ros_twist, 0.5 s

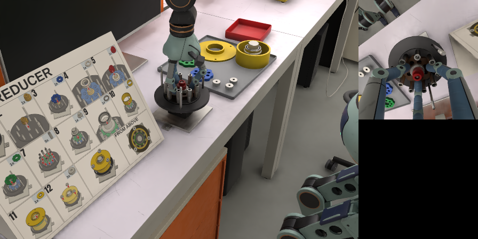R 456 179 100, 0 0 -100, 87 50 0, 40, tips 0 -28 147, 24 14 147, -24 14 147. Base. Camera -3 918 657, 42 -67 -61, -85 -53 0

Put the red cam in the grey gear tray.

twist: {linear: {x: 0.000, y: 0.000, z: -0.002}, angular: {x: 0.00, y: 0.00, z: 0.00}}
gripper: {position: 0.028}
thumb: {thumb_x: 0.000, thumb_y: 0.013, thumb_z: 0.001}
index: {index_x: -0.014, index_y: -0.007, index_z: 0.000}
middle: {middle_x: 0.010, middle_y: -0.005, middle_z: 0.001}
cmd_vel: {linear: {x: 0.000, y: 0.000}, angular: {z: 0.000}}
